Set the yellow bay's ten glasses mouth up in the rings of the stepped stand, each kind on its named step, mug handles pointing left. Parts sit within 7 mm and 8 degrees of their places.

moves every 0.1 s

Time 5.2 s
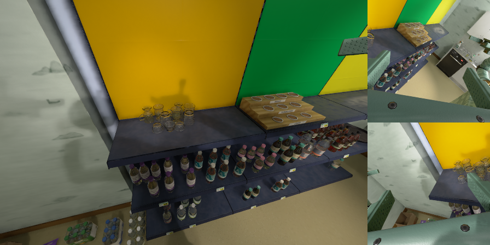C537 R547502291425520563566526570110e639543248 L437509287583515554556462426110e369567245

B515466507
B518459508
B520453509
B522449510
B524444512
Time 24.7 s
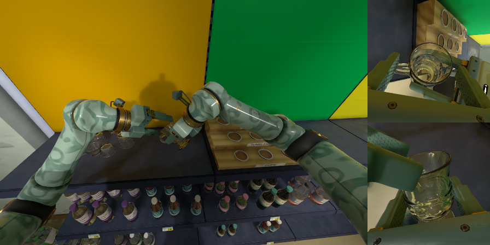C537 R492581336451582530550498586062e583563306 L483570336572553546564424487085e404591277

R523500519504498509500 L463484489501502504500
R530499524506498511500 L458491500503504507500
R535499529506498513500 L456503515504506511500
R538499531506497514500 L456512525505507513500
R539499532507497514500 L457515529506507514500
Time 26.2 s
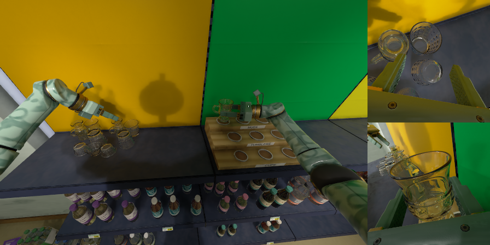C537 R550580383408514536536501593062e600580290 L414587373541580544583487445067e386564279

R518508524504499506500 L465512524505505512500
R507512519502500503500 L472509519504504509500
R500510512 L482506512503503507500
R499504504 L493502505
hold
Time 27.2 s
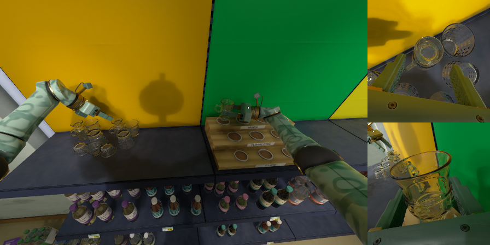C537 R553584391407509536536500593062e591572300 L404591381534582545580500440067e390560285

R499499499
hold
hold
hold
R500504499500500499500 L504509504500501500500
R500509499500501499500 L508518509500502500500
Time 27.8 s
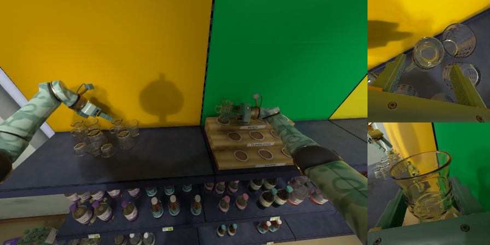C537 R553585391407509536536500593062e591572300 L404592382534582545580500440067e391560286

R500510500500501499500 L511523512500502500500
R501509500 L511522512
R501507499 L508518510501501501500
R500505498 L506514508
R499503498 L504511506
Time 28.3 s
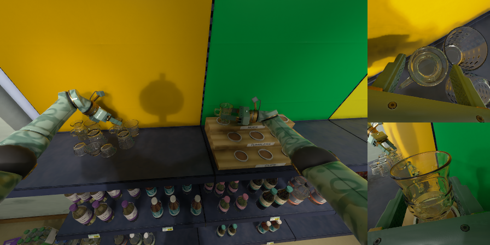C537 R553590390408510537537499593062e590573300 L410604388535582545578501437067e399562291

R500501499 L504509504
L502505502
hold
hold
R500500499500501499517 L500499499500500500460
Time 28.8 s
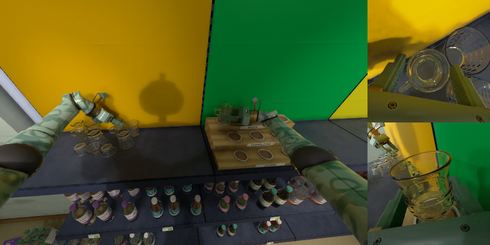C537 R553590391408510537537500593067e590573300 L410606389535582545578501438067e402562293

L500499500500500500460
R501499500500500500500 L500499500500500500460
R500499500 L500499500500500500490
R501499499 L500498499500500500490
R511494493 L497491498500500500490
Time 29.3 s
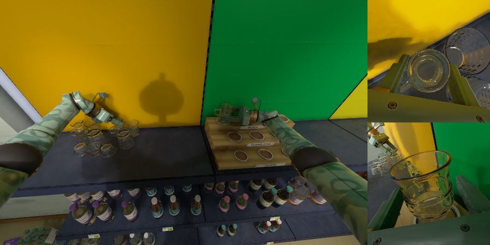C537 R554590390408510537537500593079e590574299 L410605389535582545578501438057e402562293

R522488486 L494480497
R531485476 L490467495
R533484467498500501500 L489457492
R523487465491499502500 L491452487502503500500e484487493
R509491468485498503500 L497453483504507500500
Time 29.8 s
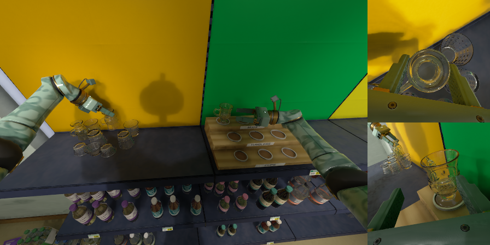C537 R566583378408512537537505593079e607579286 L405588386535582545577502436057e396555291

R497496475482499503500e514507482 L508465481505512501500
R490498481481499503500e508506488 L518477479507516501500
R487500485481498503500 L524487478507517501500
R486501486481498503500 L527491477508518501500
R486501486481499503500 L529494478508518501500
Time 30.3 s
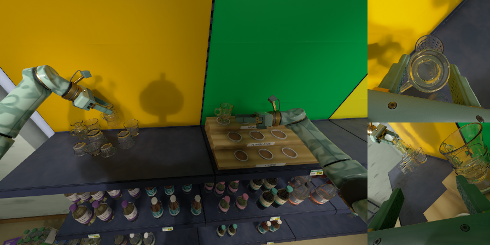C537 R561583367406519528534542584079e612581280 L416576374547577544555513417057e387557283

R487501485481499503500 L528497478507518501500
R487500485482499503500 L528497478507518501500
R486500486482499503500 L528496478508517501500
R486500486481499503500 L528496477508517501500
R486500485481499503500 L528497477508518501500
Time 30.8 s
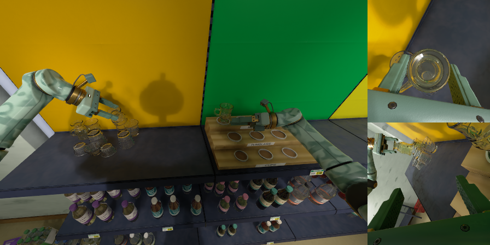C537 R554583360404522520530570565079e614581278 L431574362558573537526527407057e383562277

R486500485481499503500 L528496478508518501500
R487500486482499503512 L527496478508517502500
R487500486482499503500 L527496478508517502500
R486500485481498503500 L527497477507518501500
R486499485481498503500 L527497477507518501500
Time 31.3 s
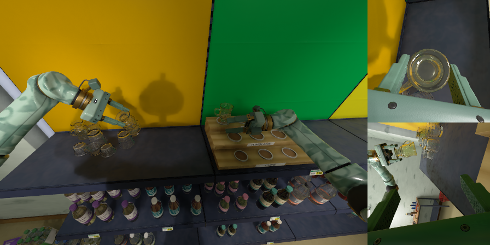C537 R547583353403522511525588540091e614582277 L444573352566570528498539408057e382564275

R486499486482499503500 L527496477507517501500
R486500486482499503500 L526496478508517501500
R486499485481499503500 L526496477508517501500
R486499485481499503500 L526497477508517502500
R487499486482499502500 L526497477507517502500e507504506
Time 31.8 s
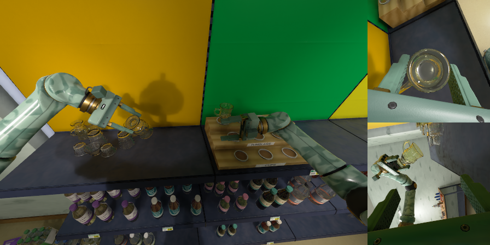C537 R539583345402519501519598504091e614583276 L459571338571569515466552422057e383565276

R487499486482499503500 L526496477507517501500
R487499486481499503500 L526496478508517501500
R486499486481499503500 L526497477508517501500
R486499486482499503500 L525497477508517501500
R486499486482499503500 L525496477508517502500
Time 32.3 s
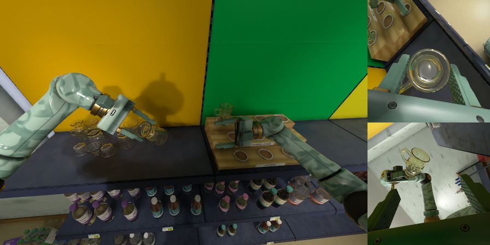C537 R531583338401512494514595470091e613586274 L473570326572569502443561444057e387566280

R486499486481499503500 L526496478507517502500
R487499486481499503500 L526497478507517501500
R487499486482499503500 L525497478508517501500
R486498486482498503500 L524497478508517501500
R486498486481499503500e495509496 L522497479507516501500
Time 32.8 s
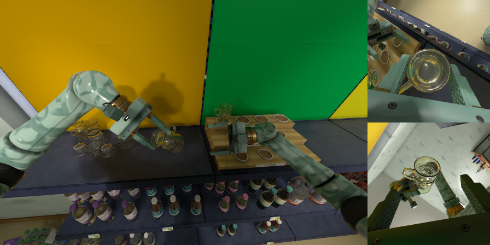C537 R524582330401504489510579440091e611589273 L486568315569572489428565474057e394565287

R486499487481499503500e495510495 L519497482506513501500
R487498487482499503500e496508495 L515497486505510501500
R487499487482499503500 L508498492
R487499488483499502500 L502499497501502500500
R489499490486499502500
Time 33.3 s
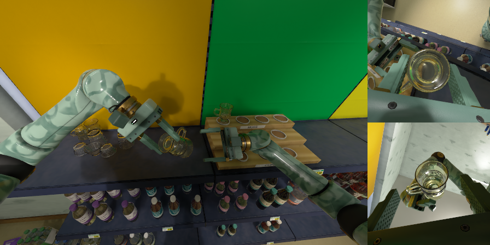C537 R517582324401495487508555417091e609593270 L491568310566573485425565487057e398563290

R491498492489499502500
R495499495
R499500498498500500500
hold
hold
R500499499
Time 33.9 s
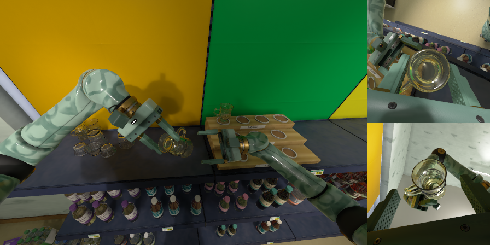C537 R515582323401493488507548413091e609594269 L491568310566573485425565487057e398563290

hold
R492499498
R478498497501500501500
R469498496
R468497495
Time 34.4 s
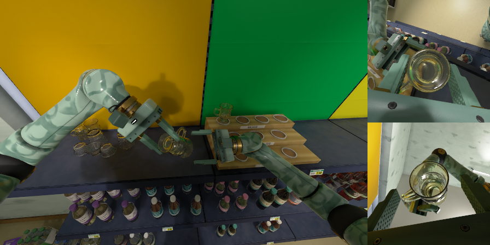C537 R507581322401492487507549413091e604596271 L491568310566573485425565487057e398563290

R472497496
R478498496
R486499497
hold
hold
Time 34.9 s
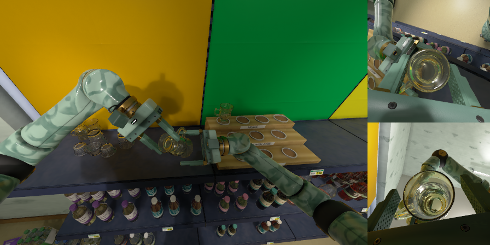C537 R497581320401492487507549413091e599598274 L491568310566573485425565487057e399563290

hold
R500500500500500501460
R500500500500500501460
R500499499500500500460
R500499499500500500490
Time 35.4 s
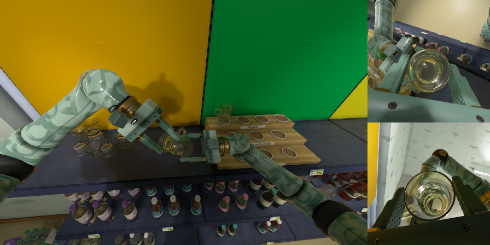C537 R497581320401492487507549413068e599598274 L491568310566573485425565487057e399563290

R500499499500500500490 L500500499500500500517
R500499499500500500490
hold
hold
R502499500501500500500 L495493501
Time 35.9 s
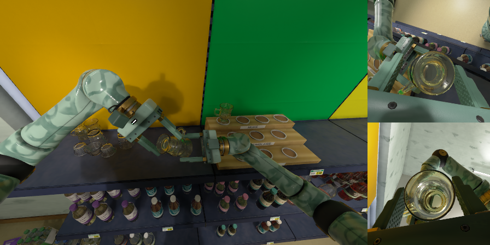C537 R497581320401492487507550413068e599598274 L491568310566573485425565487074e398563290

R506499501502500499500 L485483503
R510498501503501498500 L475476506499498500500
R513497501504501497500 L470474508497494500500
R517496502506502496500 L471481510496490501500
R523494503508502495500 L477494511494486503500
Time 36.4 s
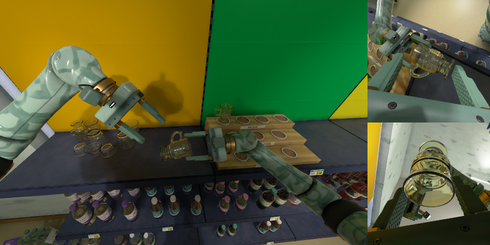C537 R503580321401498489508555417068e605595274 L479558314567573488426564478074e392556287

R528494504510502495500 L483502511493484503500e491503492
R531494504510502494500 L486505511493483503500
R531494504511502494500 L485506511493483503500
R530493504511502494500 L484506511493483502500
R529493504511502494500 L484506511492483502500
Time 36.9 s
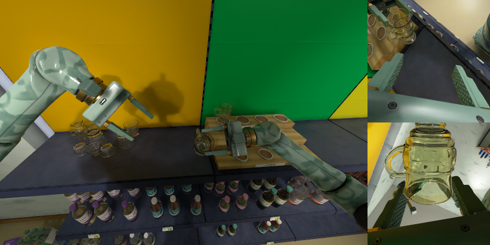C537 R519577323401510494512569428067e616585270 L470560320565576499435555448074e387557283

R530494504510502494500e517485490 L484506511493483503500
R531494505510503494500e516485489 L484505511493484503500
R531494505511503493500e516483489 L484505510493484502500
R530494505511502493500 L484505510493483502500
R530494506510502493500 L484506511493483502500
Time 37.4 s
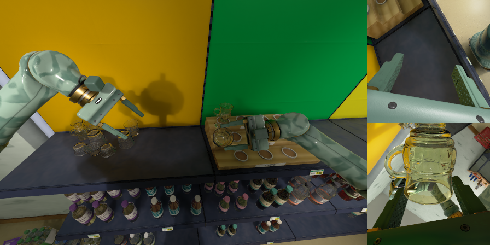C537 R535574326403523502518579442067e625576264 L462563326561579508453544424074e383557279

R529495507510502493500 L484506511494483502500
R529495508510502492500 L484506511494483502500
R529496508510502492500 L484505510494483502500
R529496509509503492500 L484505510494483502500
R529496510509503492500 L483505511494483501500
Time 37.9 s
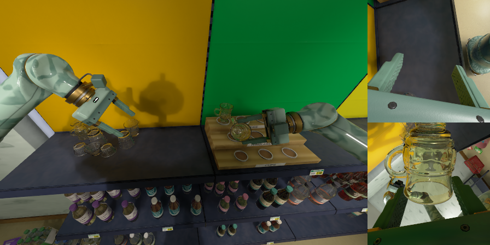C537 R551572331407536511528585455067e631567260 L453566332554582516478533408074e381556277

R528496511509502491500 L483506511494482501500
R527497512509502490500 L483506511495482501500
R527498512508502491500 L483506511495483501500
R527498512508503491500 L483506511495483501500
R527498513508503490500 L483505510496482501500
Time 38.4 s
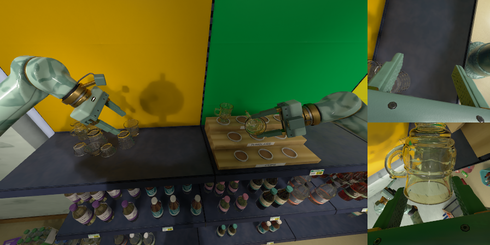C537 R566571337415549522541585467067e633560258 L444570339546585524509523403074e379556275

R526498513508502490500 L483505510496482501500
R526499514507502490500 L483505511496482500500e500503499
R525499515507503489500 L483505511496482500504e500504499
R525499516507503489500 L483506511497482500500
R525499515507502489500 L483506510497482501500
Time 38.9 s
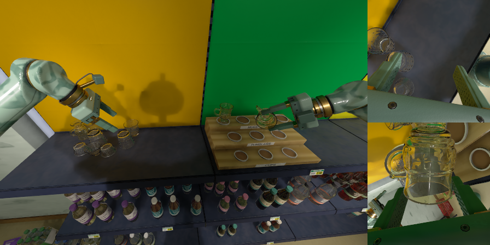C537 R580570345427561532556580476067e634557259 L435573345536588532541516410078e379557274

R525499515507502489500 L483505510497483500500
R524499516507503489500 L483505510498483500500
R523499517506503489500 L482505511498482500500
R523500517506503489500 L482505511498481500500
R523500517506503489500 L482505511498482500500
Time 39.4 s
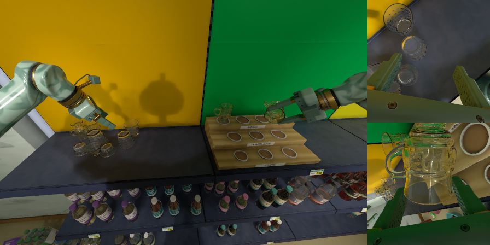C537 R592570353441569541568570481067e633555262 L427575350526589537566512426078e379557274

R523500517506503489500 L482506510499482500500
R523499517506503489500 L482505510499482499500
R523500517506503488500 L482505510500482499500
R523500518506503488500 L482505511500482499500
R522500518505503488500 L482506511500481500500
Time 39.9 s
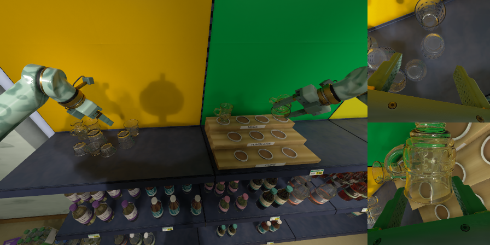C537 R606571363460575552582555484067e631554267 L416579357512590543589510455078e379558274

R522500518505503489500 L482506511500481500500
R522500518506503489500 L481505510501482499500e500496501
R522499517506503488500 L481505510502482499500e498494499
R522499517505503488500 L481504510502482499500e499493501
R522499518505503488500 L481505510502482499500e500494502
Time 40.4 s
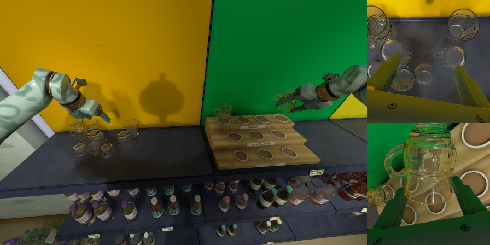C537 R618571373479577561591538484067e628554272 L406582363498589546599509487078e379556275

R522499518506503489500 L481505511503482500500e501494503
R522499518506503489500 L482505511503482500500e501495502
R523499517506503488500 L482504510503482499500e502495503
R522499517505503488500 L482505509504482499500e502494504
R522498517505503488500 L481505510504482500500e503493505
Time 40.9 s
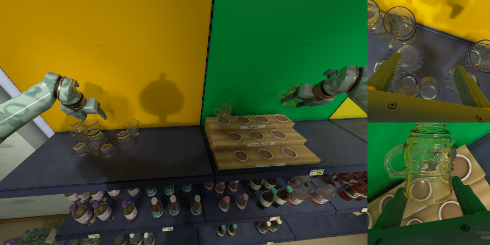C537 R630572383498573568596520481067e625554277 L396585369483586548597507521078e380553277

R521498518506503488500 L481505510504482500500e504494506
R521499518506503489500 L481505510504482499500e505495507
R520500517505503490500 L482505509504482499500e506495508
R516502516504503491500 L482505509503483499500e508494510
R510505515503502494500 L483504509503484500500e509494510
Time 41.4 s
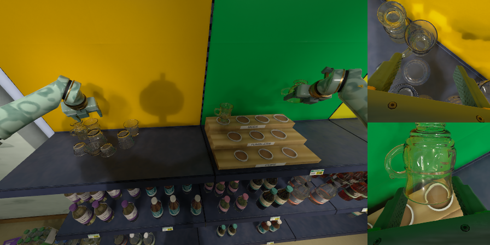C537 R641572392515566573597503477067e620554283 L386588375469584545585503552078e383549281

R505508514503501497500 L485504507503486500500e508495509
R502509512 L488503506503488500500e507494508
R500507508501500499500 L492501503502492500500e505496506
L496499501e502498502
R498500501 Le500498500
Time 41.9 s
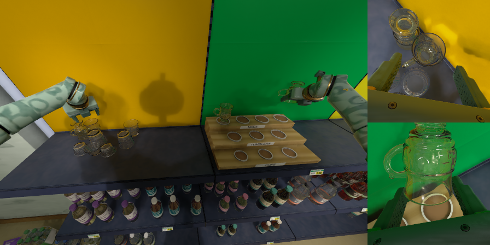C537 R643576398518564575597500476067e616555288 L381589378461582542574501567078e386547284

L500501500500500500500
hold
hold
R499499501501499500500
R499500502503498500500
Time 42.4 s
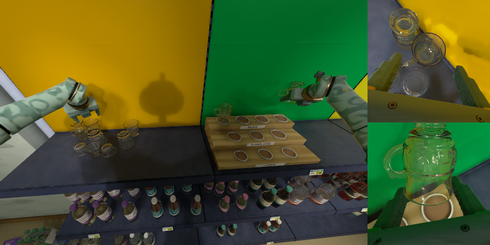C537 R643576398518563575597501476067e616555288 L381590378461582542574501567078e387547284

R500501503505497500500
R500502503506496500500
R500502504508495500500
R501503505510495500500
R501503505512495500500
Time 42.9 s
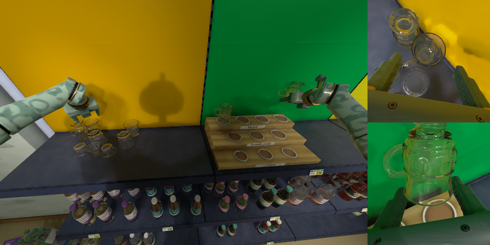C537 R643577400512553584599503483067e617560285 L381590378461582542574501567078e387547284

R501503505513494501500
R502502506513494501500
R502502505512495500500
R502501500511496500500
R502499495509496500500
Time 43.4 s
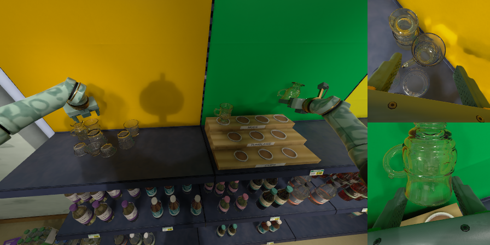C537 R644579403503533594600506494067e617567283 L381590378461582542574501567078e387547284

R502497489506497500500
R501495484
R501495483
R500496486
R499497492 L499499499
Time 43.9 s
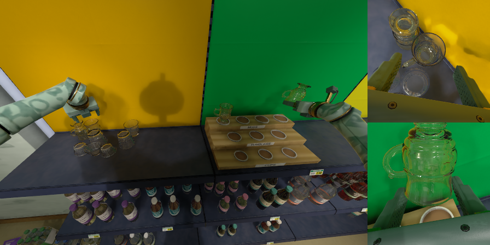C537 R645578396501528596600507497067e622569275 L381590378461582542574501567078e386547284

hold
hold
hold
R497498496501499499500 L507498497500502500509
R493496493502497499500 L514497495500505499500e495493496
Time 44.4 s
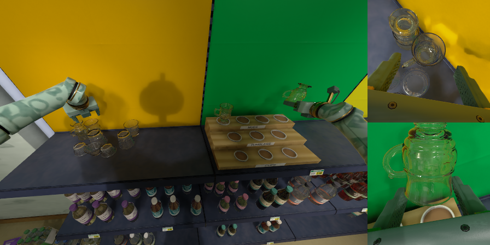C537 R644577395500528596600506498067e623569273 L382590377461582542575501566087e386547283

R488495489503495498500 L519496493501508499500
R484494487504493497500 L522495492501510499500
R478492483505490496500 L526495492500511499500
R474490479506488496500 L528495492500511499500
R470490477507486495500 L530495491501512499500
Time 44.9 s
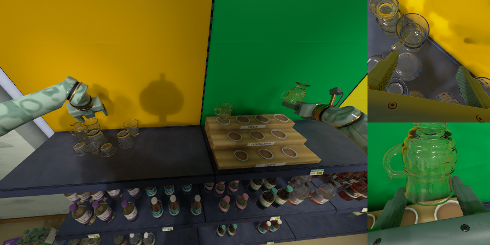C537 R634574387487521597599500513067e628571264 L395587374471582549586499552087e383545280

R467491476507486495500e504510479 L530495490501513499500
R462492477506486496500 L529495490500512499500
R457494478506486497500 L529495491500512499500
R455496480505487497500 L530495491500512499500
R454497481504488498500 L530495491500513499500
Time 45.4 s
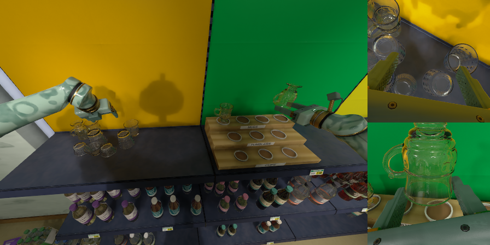C537 R614571376465513593593490536067e629576254 L411585369484582555595498531087e380545278

R453498483503489498500 L530495491501513499500
R453499484502490499500 L530495490501512499500
R453500485502491499500 L529495490500512499500
R453501486502491500500 L530494490500512499500
R452502487501491500500 L530495490500512499500
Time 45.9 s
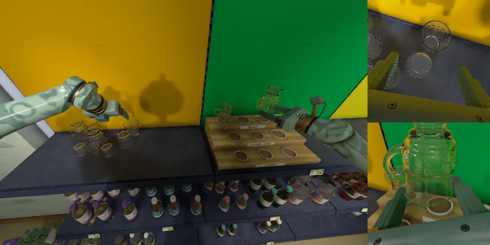C537 R591571369451511587585486550067e629578250 L425583364497582557599496511087e380545278

R453501488501492500500 L530495490501513499500
R453502489500493500500e497503506 L530495490501513499500
R453502489500493500500 L530495490500512499500
R453503488501492500500 L531494490500512498500
R453504488501492500500 L530494490501512498500
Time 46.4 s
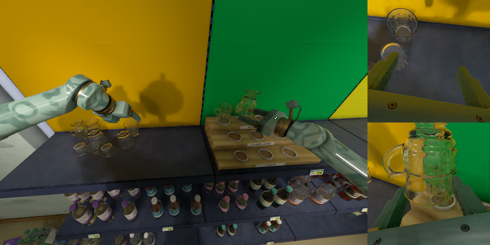C537 R564573362438510578577485562067e627580254 L443579359513581557599494486087e382545280

R453505488500493500500 L530495489500512499500
R454505488500493499500 L530495489500513499500
R454507489500493500500 L530495489501513499500
R454508489501493500500 L530495490501512499500
R455509488501493500500 L530495490500512499500
